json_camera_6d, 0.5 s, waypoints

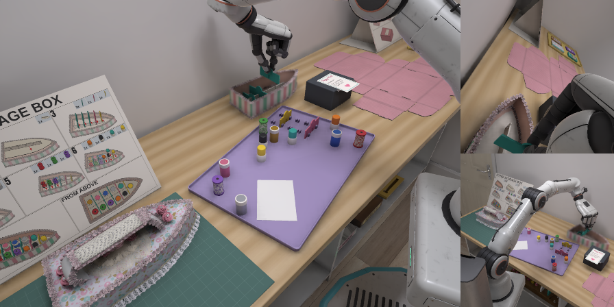R 131 -286 1032, 15 74 66, 87 -42 27, 0, tips 21 56 176, 23 75 178, 9 64 89, -14 61 80, -31 59 73. Base. Camera 570, -5 -77 -64
{"arm": {"position": [0.131, -0.286, 1.032], "rotation": [-0.477, -0.531, 0.700, 0.867, -0.417, 0.274], "gripper": 0.000, "thumb": [0.021, 0.056, 0.176], "index": [0.023, 0.075, 0.178], "middle": [0.009, 0.064, 0.089], "ring": [-0.014, 0.061, 0.080], "little": [-0.031, 0.059, 0.073]}, "base": [0.000, 0.000, 0.000]}

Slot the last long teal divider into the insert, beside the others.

{"arm": {"position": [0.126, -0.284, 1.051], "rotation": [-0.557, -0.505, 0.659, 0.819, -0.465, 0.337], "gripper": 0.000, "thumb": [0.023, 0.068, 0.172], "index": [0.025, 0.062, 0.173], "middle": [0.009, 0.064, 0.089], "ring": [-0.015, 0.061, 0.080], "little": [-0.030, 0.059, 0.073]}, "base": [0.000, 0.000, 0.000]}
